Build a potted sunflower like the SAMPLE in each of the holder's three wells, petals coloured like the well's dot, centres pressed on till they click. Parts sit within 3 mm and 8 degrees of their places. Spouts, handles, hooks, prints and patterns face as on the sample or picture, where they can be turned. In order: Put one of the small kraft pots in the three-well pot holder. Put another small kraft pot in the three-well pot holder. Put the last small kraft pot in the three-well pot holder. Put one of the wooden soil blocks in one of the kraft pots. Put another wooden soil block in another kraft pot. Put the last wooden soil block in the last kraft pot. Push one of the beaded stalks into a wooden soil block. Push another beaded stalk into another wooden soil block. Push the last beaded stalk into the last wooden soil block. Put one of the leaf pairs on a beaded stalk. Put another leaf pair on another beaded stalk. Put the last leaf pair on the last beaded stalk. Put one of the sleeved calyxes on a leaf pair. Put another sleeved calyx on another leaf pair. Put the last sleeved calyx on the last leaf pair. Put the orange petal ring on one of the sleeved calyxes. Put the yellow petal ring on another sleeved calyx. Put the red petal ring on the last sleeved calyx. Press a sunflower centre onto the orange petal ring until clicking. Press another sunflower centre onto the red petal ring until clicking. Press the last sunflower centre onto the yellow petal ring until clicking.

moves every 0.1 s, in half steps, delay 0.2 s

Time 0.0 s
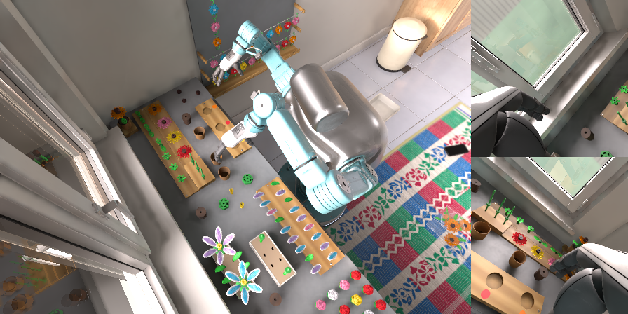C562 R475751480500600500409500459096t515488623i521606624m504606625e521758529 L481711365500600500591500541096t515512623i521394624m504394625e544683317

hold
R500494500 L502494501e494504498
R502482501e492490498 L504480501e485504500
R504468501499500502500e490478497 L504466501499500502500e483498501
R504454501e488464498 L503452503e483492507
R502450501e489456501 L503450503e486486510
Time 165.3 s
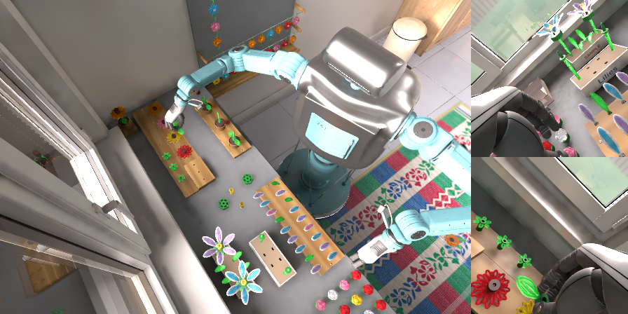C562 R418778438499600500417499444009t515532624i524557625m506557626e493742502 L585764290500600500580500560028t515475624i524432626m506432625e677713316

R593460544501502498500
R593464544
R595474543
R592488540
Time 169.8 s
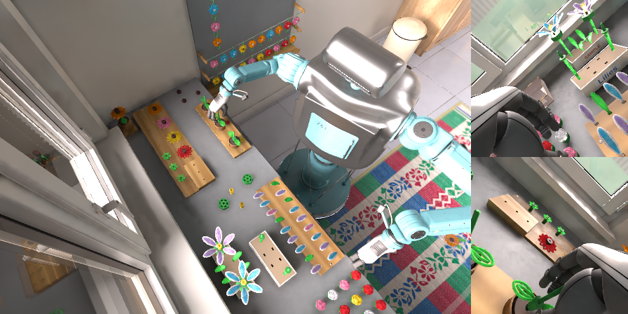C562 R460786455500600500415500448041t515518625i524574626m506574626e537757508 L585764290500600500580500560028t515475624i524432626m506432625e677713316

R497436497
R477440484500498500500
R452450467500494500500
R429474451500490500500
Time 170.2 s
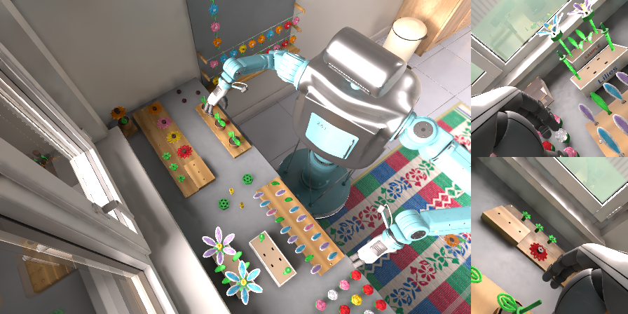C562 R459773453500600500415500448054t515512625i524581626m506582626e528753510 L585764290500600500580500560028t515475624i524432626m506432625e677713316

R415500442500488500500
R410516440500488500500
R408524438499486502500
R409530437499484502500
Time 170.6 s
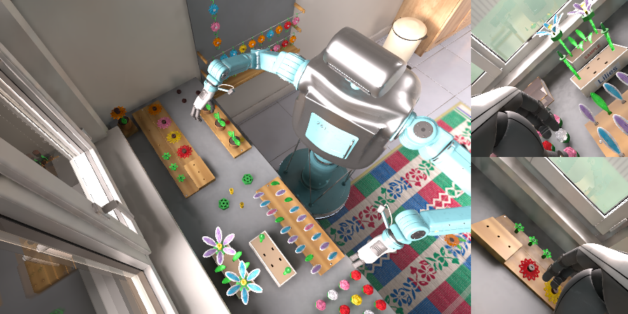C562 R442771442501600500419501441054t515512625i524581626m506582626e506748507 L585764290500600500580500561028t515475624i524432626m506432625e677713316

R411532438499484502500e416458463
R411532438499486502500
R412532440499486502500
R420532446499488502500
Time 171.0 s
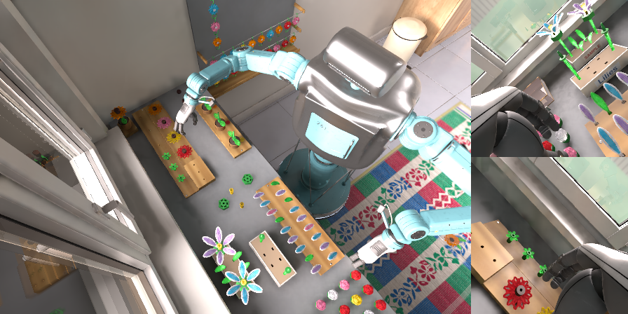C562 R423777429501600500427501432054t515512625i524581626m506582626e487739499 L585764290500600500580500560028t515475624i524432626m506432625e677713316

R425532455499490502500
R429538456497492503500
R428552452497492503500
R440562453499492502500
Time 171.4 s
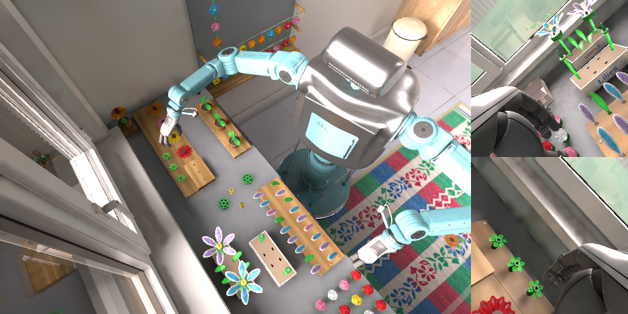C562 R407784419501600500432501427054t515512625i524581626m506582626e475736485 L585764290500600500580500560028t515475624i524432626m506432625e677713316

R463560464
R484546479
R496526492
R500508497
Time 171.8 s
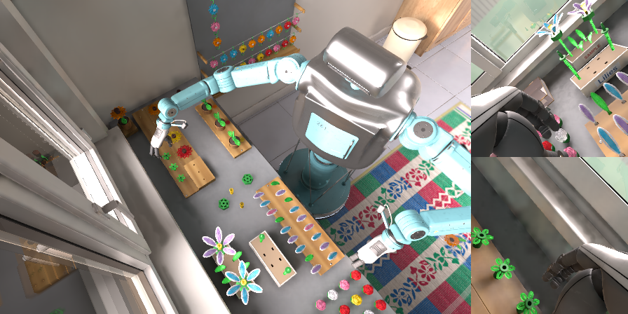C562 R397795412501600500434500425054t515512625i524581626m506582626e472743469 L585764290500600500580500560028t515475624i524432626m506432625e677713316

hold
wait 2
R501516498
R501532498502498501500
R500538500
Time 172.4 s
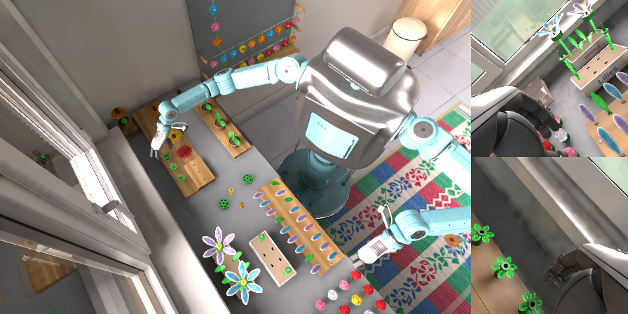C562 R397796412500600499434500425054t515512625i524581626m506582626e472744469 L585764290500600500580500560028t515475624i524432626m506432625e677713316

R498532499
R500518500
hold
hold
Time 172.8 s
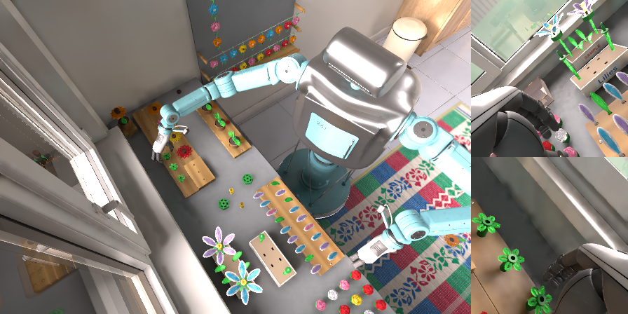C562 R397803411500600500435500424054t515512625i524581626m506582626e473746466 L585764290500600500580500560028t515475624i524432626m506432625e677713316

R500500500
Rt500505500i500497500m500497500
Rt500507500i500495500m500494500
Rt500507500i500495500
Rt500505500i500493500m500494500
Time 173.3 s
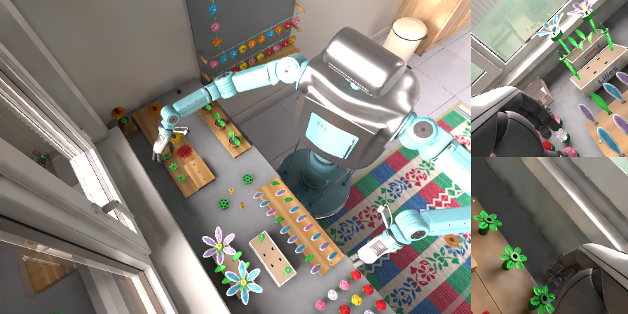C562 R397803411500600500435500424050t515514625i524580626m506580626e473746466 L585764290500600500580500560028t515475624i524432626m506432625e677713316

Rt500504500i500493500m500494500
Rt500504500i500492500m500494500
Rt500505499i500492499m500494499
Rt500502499i499496499m500499499
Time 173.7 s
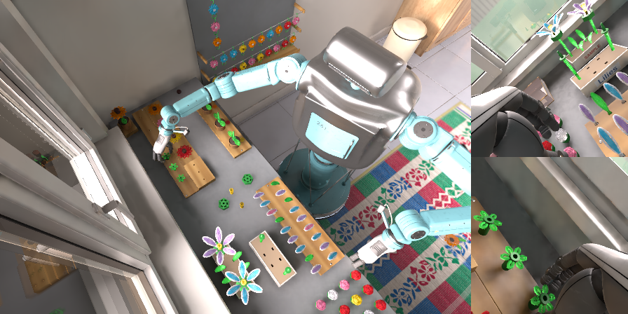C562 R397803411500600500435500424037t515520625i524572626m506572626e473746466 L585764290500600500580500560028t515475624i524432626m506432625e677713316

Rt501506499i499496499m500498499
Rt501507499
R500498500
R500488500
